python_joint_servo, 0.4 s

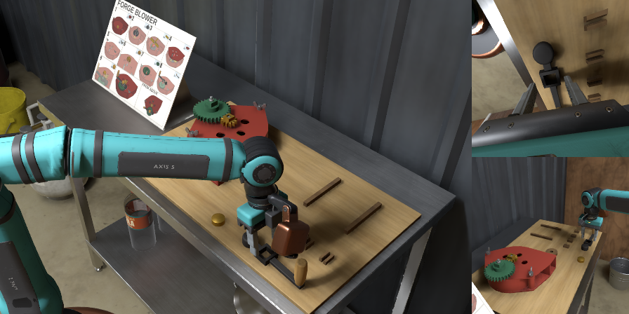R joints 24 -8 108 -6 76 60, 532 -236 58, 2 -12 -99, 99 12 0, 55. Base. Camera 46 -880 959, 42 66 -63, 84 -54 0
arm.servo_j([0.420, -0.139, 1.890, -0.106, 1.327, 1.050])
arm.gripper.move(0.055)
base.move(0.000, 0.000, 0.000)

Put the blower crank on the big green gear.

arm.servo_j([0.418, -0.140, 1.904, -0.116, 1.307, 1.056])
